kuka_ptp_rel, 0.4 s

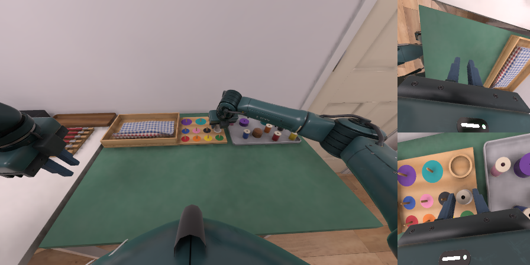R joints 77 30 -81 89 -126 74 55, 602 -117 44, 50 4 -87, 10 -100 1, 40. L joints 98 84 -79 136 -82 98 -37, 317 312 152, 15 0 -99, 99 0 15, 18. Torso joints 281. Base. Camera 113 -4 437, 75 -3 -66, -4 -100 0

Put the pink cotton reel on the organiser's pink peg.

R: PTP_REL {A1 3.09, A2 0.33, A3 1.91, A4 0.41, A5 3.04, A6 3.20, A7 -1.58}
R: GRIP(44.6)
